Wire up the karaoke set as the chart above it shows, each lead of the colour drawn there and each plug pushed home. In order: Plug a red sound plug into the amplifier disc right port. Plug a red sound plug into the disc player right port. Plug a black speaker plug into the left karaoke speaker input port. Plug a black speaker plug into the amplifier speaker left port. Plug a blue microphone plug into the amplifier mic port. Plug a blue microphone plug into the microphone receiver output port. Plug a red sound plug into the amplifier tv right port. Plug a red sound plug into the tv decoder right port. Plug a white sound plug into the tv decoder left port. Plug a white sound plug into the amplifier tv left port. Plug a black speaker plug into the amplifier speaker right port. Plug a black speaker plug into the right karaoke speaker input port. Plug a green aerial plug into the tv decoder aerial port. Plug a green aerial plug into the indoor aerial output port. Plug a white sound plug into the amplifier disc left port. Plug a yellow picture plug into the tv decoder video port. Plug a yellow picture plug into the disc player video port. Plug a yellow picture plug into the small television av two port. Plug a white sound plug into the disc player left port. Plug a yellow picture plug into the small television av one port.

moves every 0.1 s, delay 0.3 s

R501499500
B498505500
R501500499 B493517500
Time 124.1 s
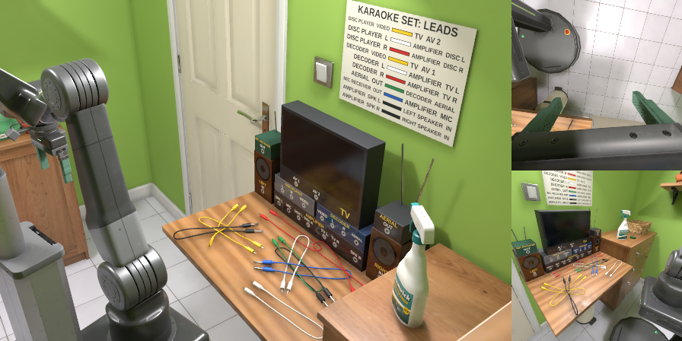C530 R357676555500600500424500565110e408586484

B488530500
B485537500
B486535500
B490524500
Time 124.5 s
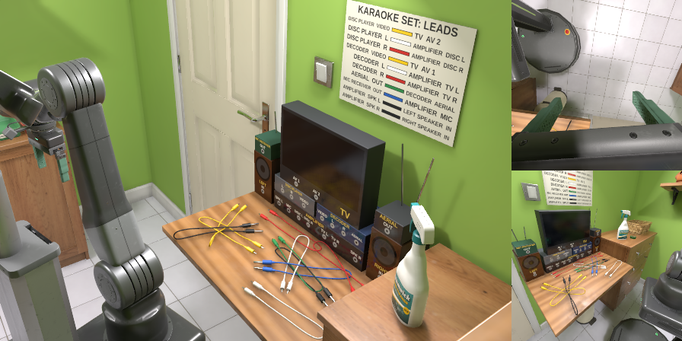C530 R353676556500600500424500565110e405586485

hold
hold
hold
hold
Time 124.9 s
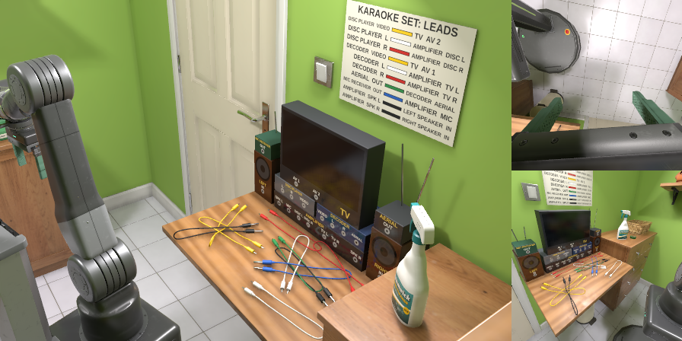C530 R338676561501600500424501565110e390586490

hold
hold
hold
hold
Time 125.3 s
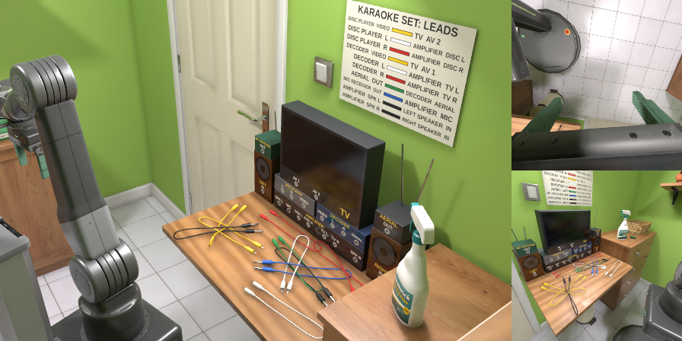C530 R339676561500600500424500565110e391586490

R501502500
R501508500e499509501
R501516500e500518500
R501522499e500522500
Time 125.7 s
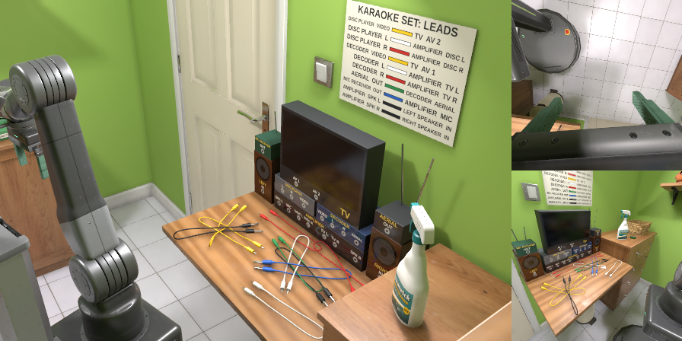C530 R339676561500600500424500565110e391586490

R501526499e499521501
R501523500e499520501
R501519500e500520500
R501519499e500520500
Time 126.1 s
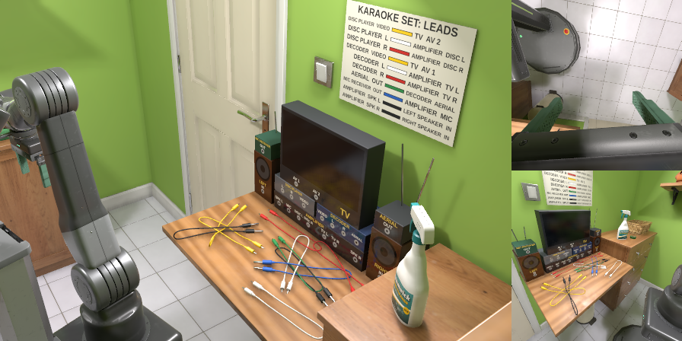C530 R339685561500600500424500565110e390593490

R501520499e500520500
R501519500e500520500
R501519500e500520500
R501518500e500520500
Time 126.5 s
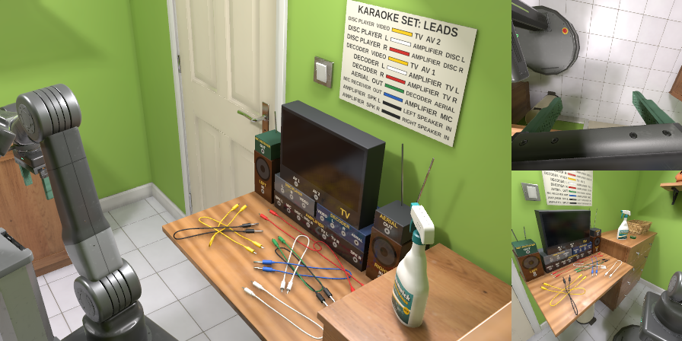C530 R339696561500600500424500565110e390604491

R501513499e502520499
hold
R501500500
hold
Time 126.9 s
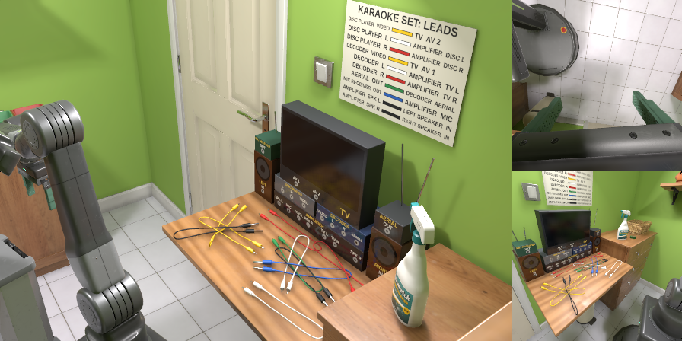C530 R339703561500600500424500565110e390613490

hold
hold
R509498498
R518496497501501500491
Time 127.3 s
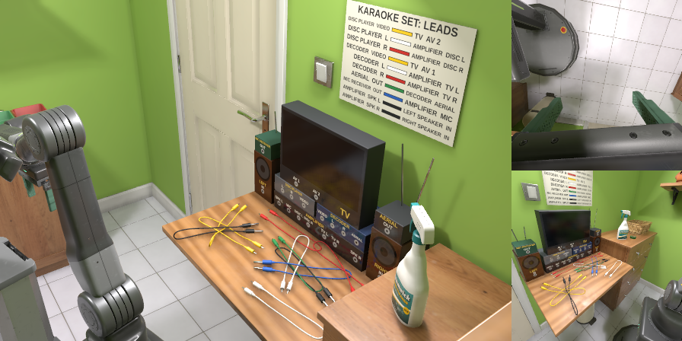C530 R339703561500600500424500565110e390613490

R532493497501502499500
R544492496501502499484
R551490494501502499500
R555488493502502498476
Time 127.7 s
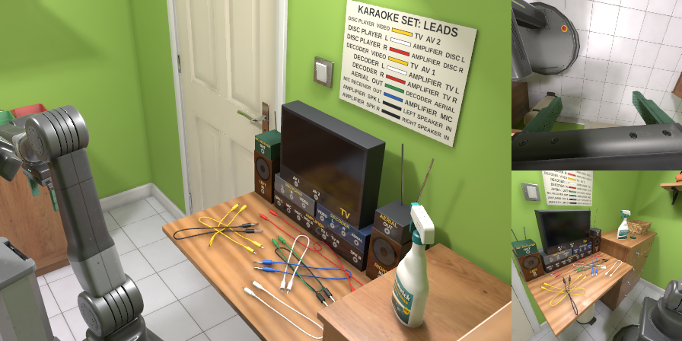C530 R347702560501600501425500566110e395612487

R557488494502503498500
R557488494501503498492
R557488494501503498500
R557488493502503498492
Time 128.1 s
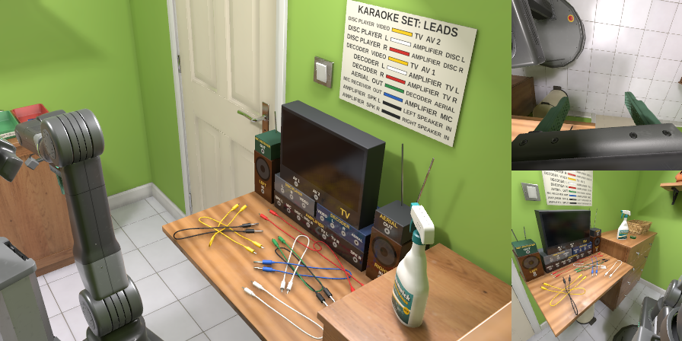C530 R367698558502600503427500568086e404611479

R558488493502503497500
R558488493501503497492
R557489493501502498500
R557489493501502498492
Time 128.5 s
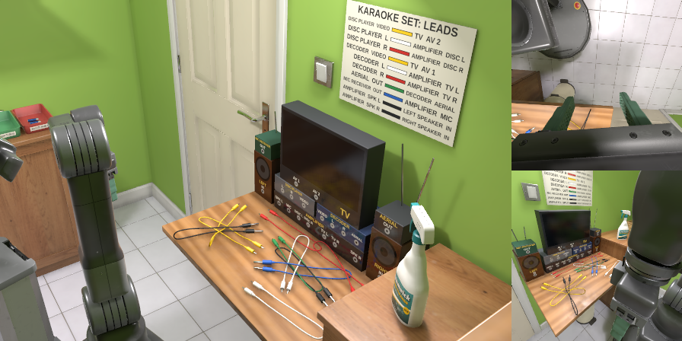C530 R395692555505600505431499572070e413611464

R557488492501503497500
R556488492502503497492
R557487492502503497500
R557487492501503497492
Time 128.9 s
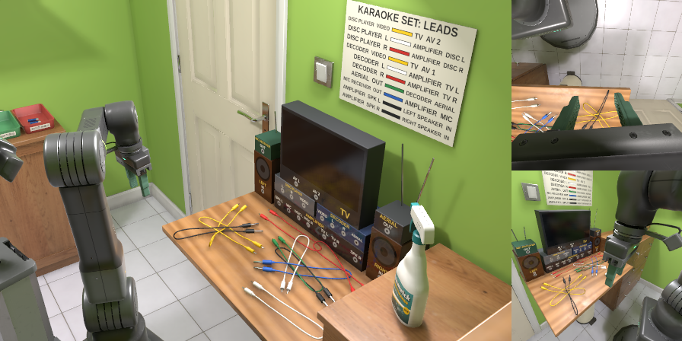C530 R421687552507600507433500575054e411612457

R557488493501503497500
R557488493501503497492
R557488492501503497500
R557488492501503497493
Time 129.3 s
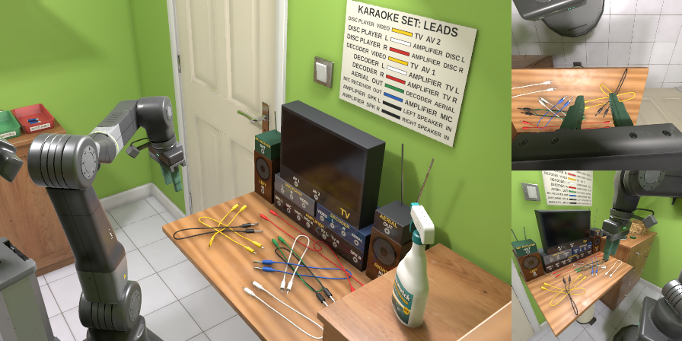C530 R442682548510599509436499577038e407612456

R553488492501503497500
R547490493501503498500
R535492495501502498500
R523495497
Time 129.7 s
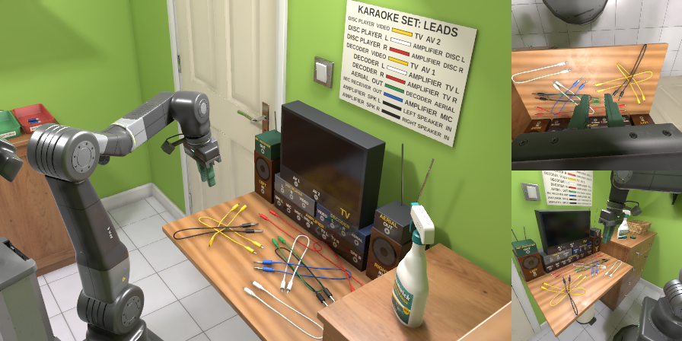C530 R467677545513599510440499580023e405611463

R511497499
R503499500500500499497
R500500500
hold
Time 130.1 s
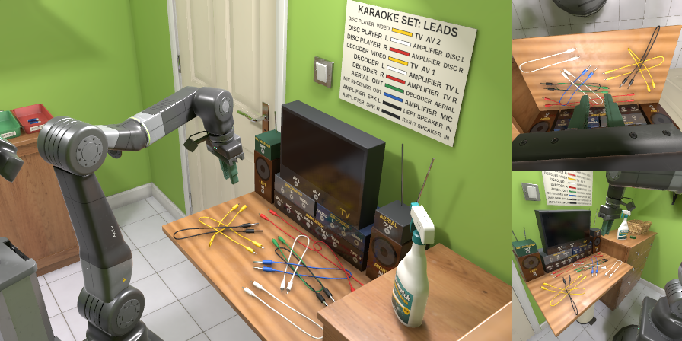C530 R480674543515598511442499581023e407610470

hold
hold
hold
hold
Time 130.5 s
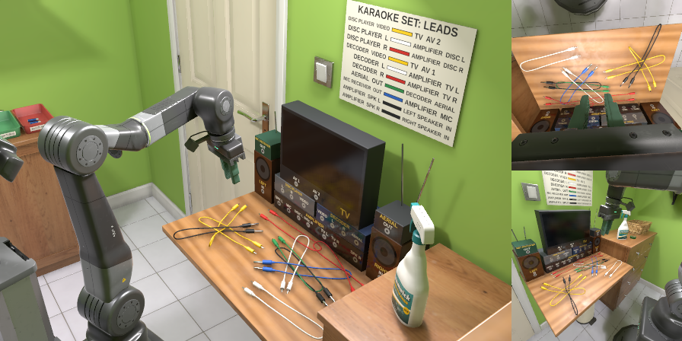C530 R481674543515598511442500581020e407610470

R505506501500496500500
R511514502499490501500
R520525503498483501500
R527534505499476501500
R532540506498472502500
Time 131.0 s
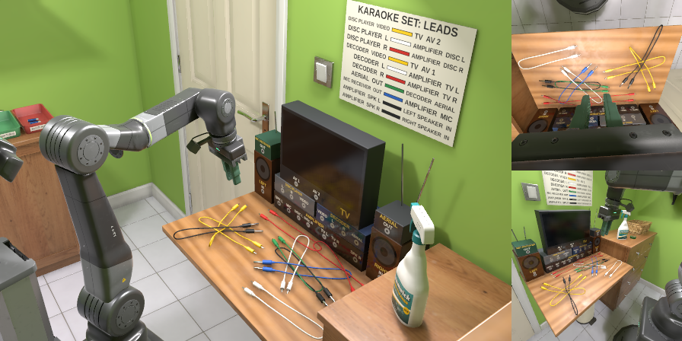C530 R482676543515598512438500578020e408610471

R535543505498470501500
R536545505498468501500
R535545505497468500500
R535544505497468500500
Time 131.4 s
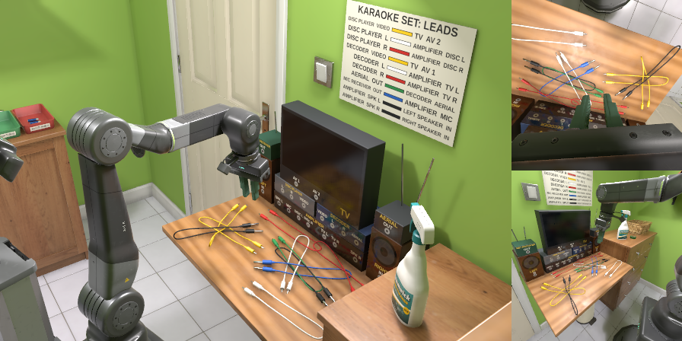C530 R497694546506599513410500544020e421612485

R535544504497468500500
R536544504498468499500
R536544505498469499500
R533541505498471498500
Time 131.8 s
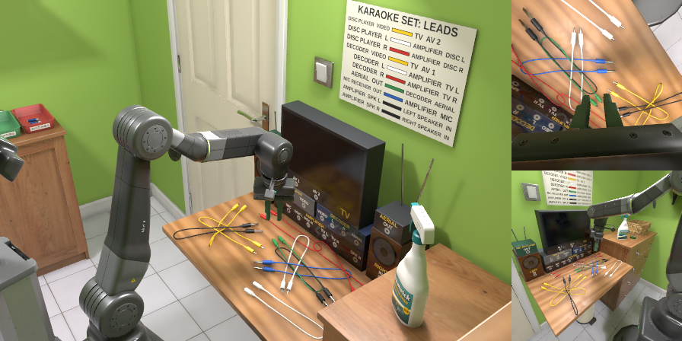C530 R511712548499599510400499502020e435616496

R530536503498473498500
R522526502499480498500
R513517502499488499500
R505507501499494499500
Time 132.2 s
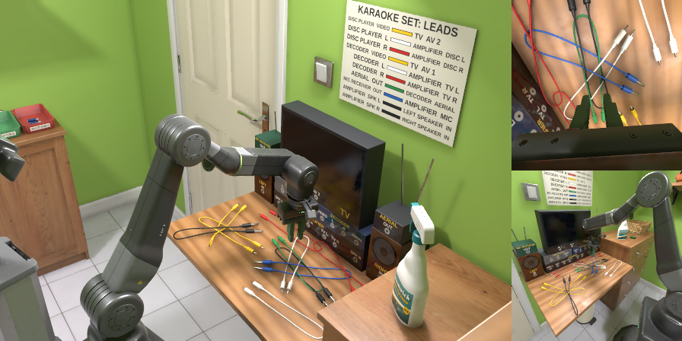C530 R527731550496600506410499457020e454627509

R501501500
hold
hold
hold
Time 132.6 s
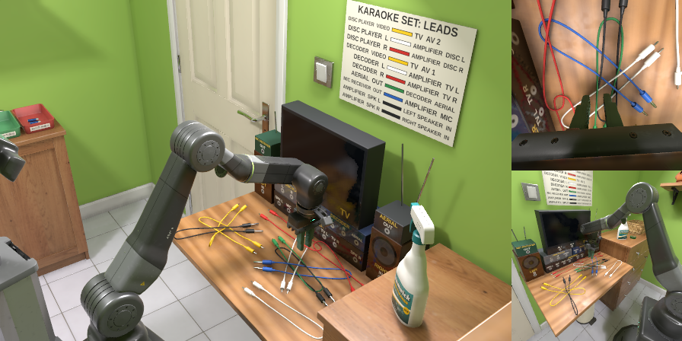C530 R532738551497600504418499443020e462633513

hold
hold
R498498499
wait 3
R497500507502502500500
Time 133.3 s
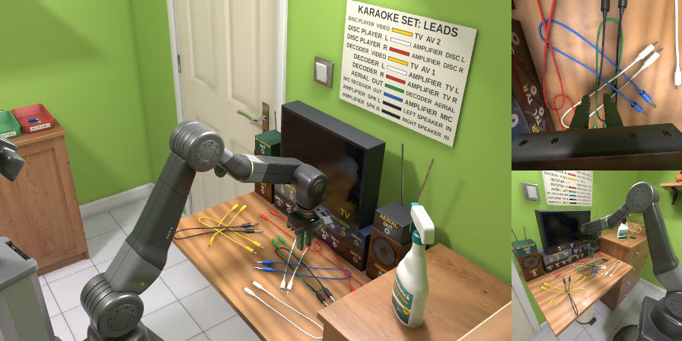C530 R532738551497600504418500443020e461633513

R493500516505505501503
R488500529508508501500
R484501540510511501504
R480502548512513500500
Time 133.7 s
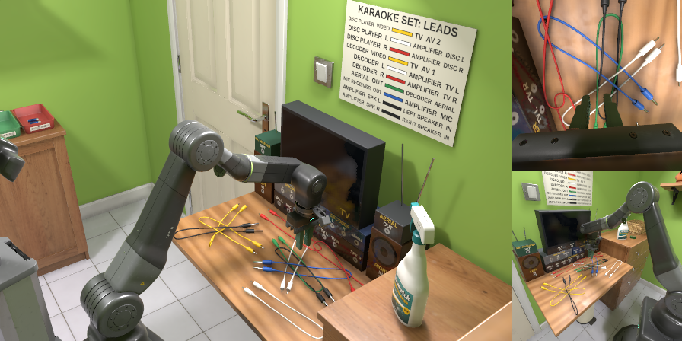C530 R531738553496600506417500445020e461633513

R479501552514514500506
R479500554515514499500
R480501554514514498500
R480501554514514498500
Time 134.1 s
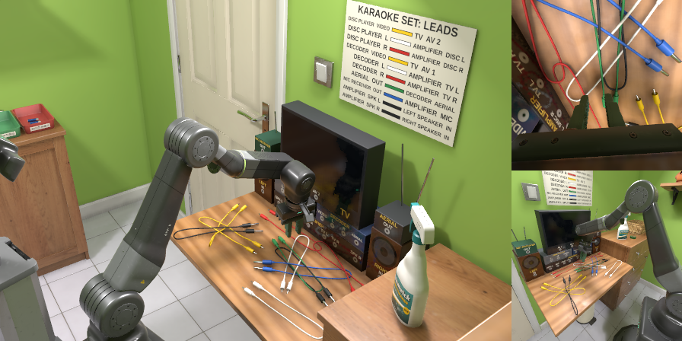C530 R523739575499597525407508464026e456632518

R481501553514513497500
R482500549513512496500
R484500543512511496503
R489500531509508497500
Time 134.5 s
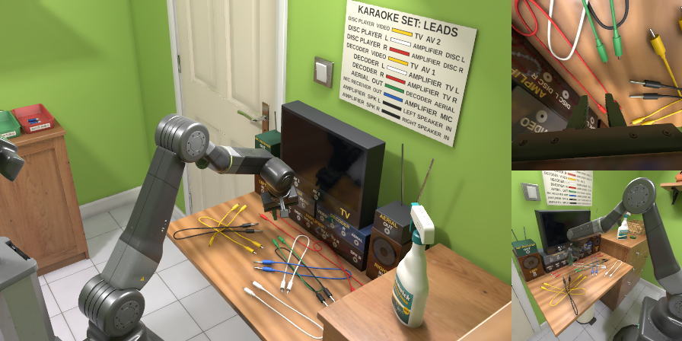C530 R515740596508590542403516484026e452632523

R493499519505504498500
R496499509503502499500
hold
hold
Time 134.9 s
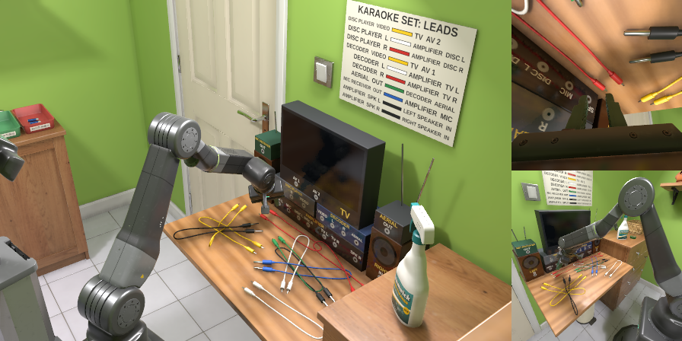C530 R509740613518583553402521501029e446634529

hold
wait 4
R500499499
hold
R500499499
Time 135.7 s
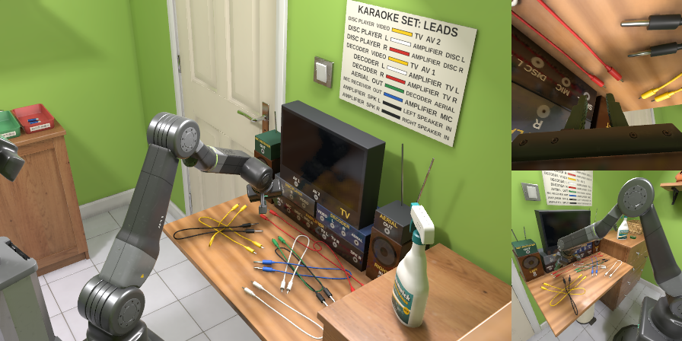C530 R509740614519582554402522502029e445634530

R500499499
hold
R500500500
R501506504500497499500
R503513509501494499500
R504520511501493499500
R504522511501493499500
R502519507501495499500
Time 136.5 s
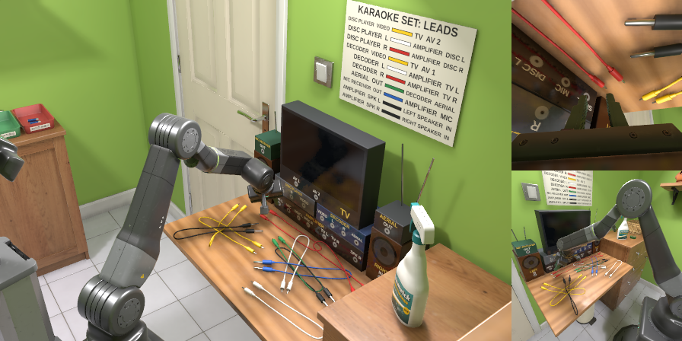C530 R509742615518582555403523499029e446635531

R500513502
R499506499
hold
hold
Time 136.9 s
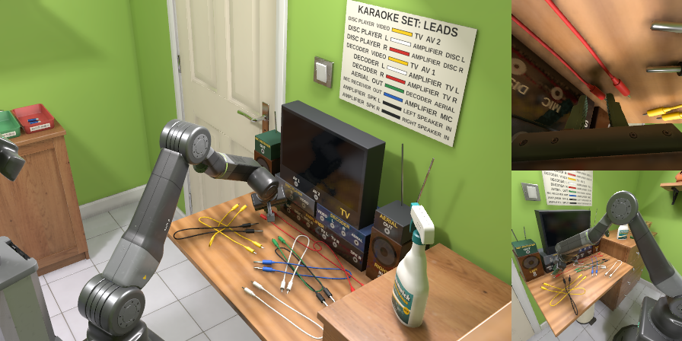C530 R511751620515581557403524491029e451642536

R500499500500500500486
hold
hold
hold
R499500499
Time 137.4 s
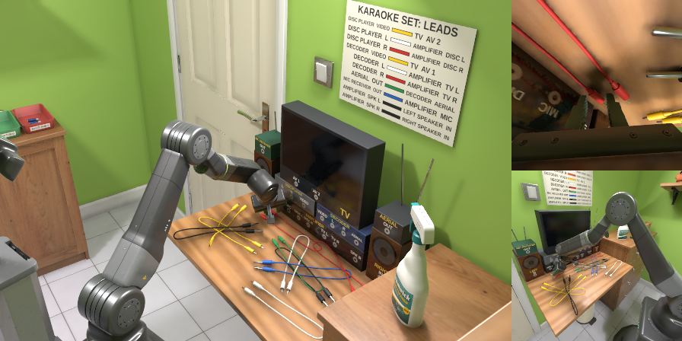C530 R511752619515581557403524491029e452643537

R497501497500502504500
R496501496499504509500
R495502495498505511500
R495503495498504510500
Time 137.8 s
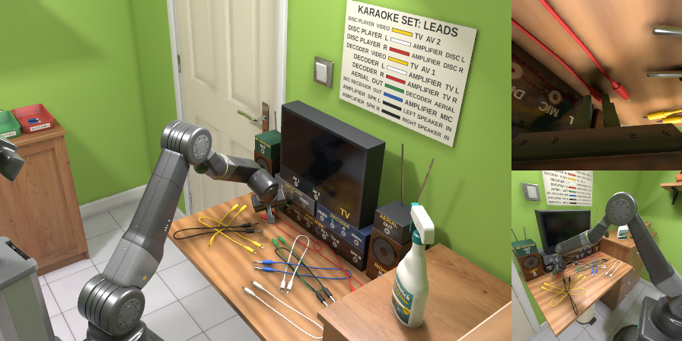C530 R511752620515581557403524491015e452643537

R496502497499502506500
hold
hold
R500499499500500500492
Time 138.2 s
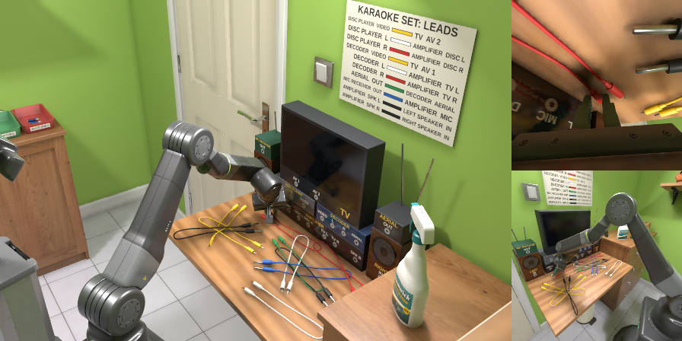C530 R509753618507583555401510497016e453643536

R500499499500500500492
R500499499500500500492
hold
R499500500500500500495
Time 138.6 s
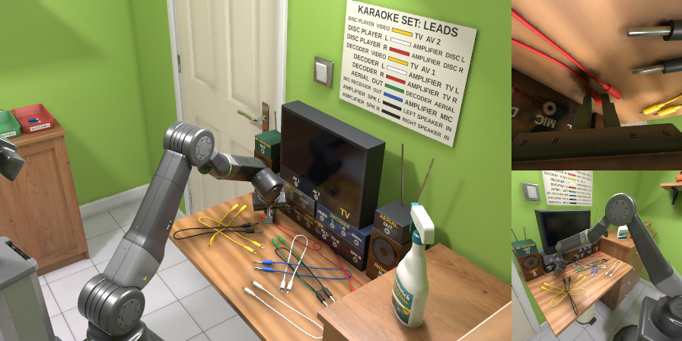C530 R509753618506584555400508497015e453643537

R499500500500500500495
R499500500500500500495
hold
hold
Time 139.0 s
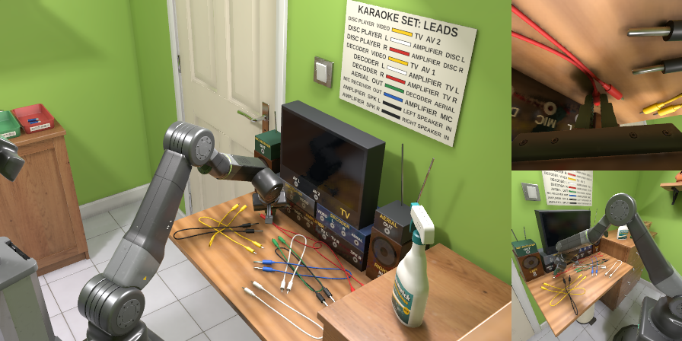C530 R509753618505584555400508497010e453643537

hold
hold
R500492499
R500483499500501500500
R502470495500504500500
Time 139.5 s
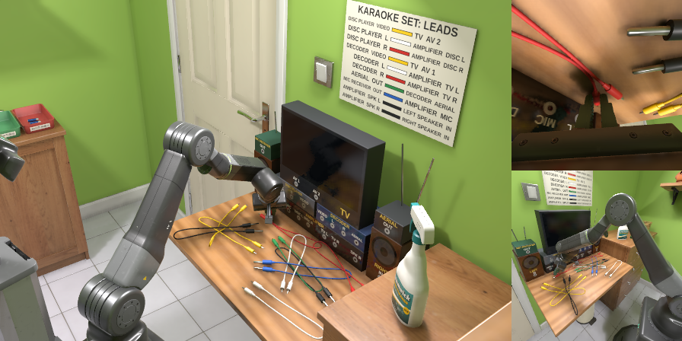C530 R509753618506583555400508497010e453643537

R504461489500508501500
R508454481500515501500
R511454473500521501500
R514459465500527502500
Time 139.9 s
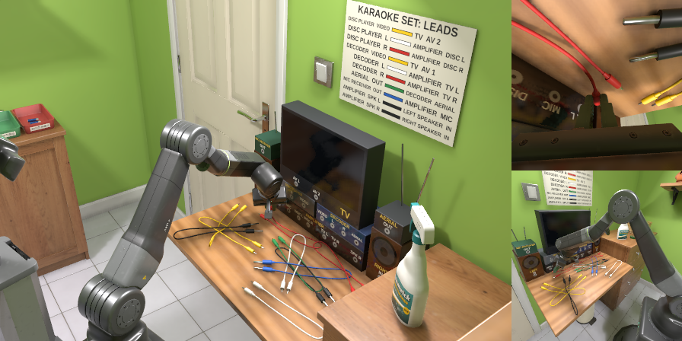C530 R509744617508584554400508502010e450637531

R517470459501532503500
R518498457501533502500
R518526459501532502500
R516542464502529502500
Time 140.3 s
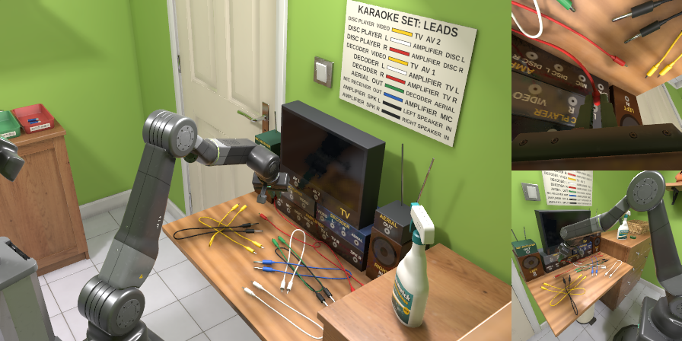C530 R514727606521584550405506531010e444629522

R514545469501524501500
R515539483501516500500
R517528498501509500500
R516515505500505500500
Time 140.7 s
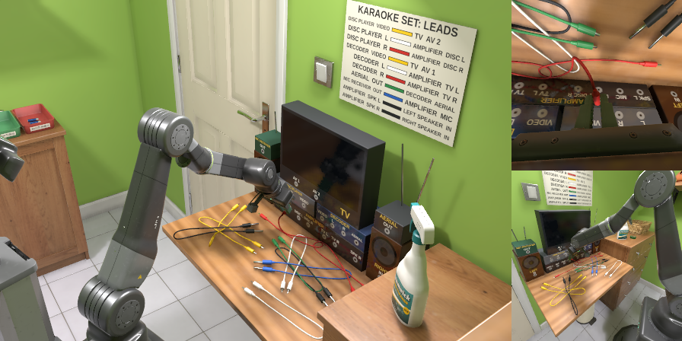C530 R522734588539584538430501571010e444627519

R513504506
R507500504
hold
hold
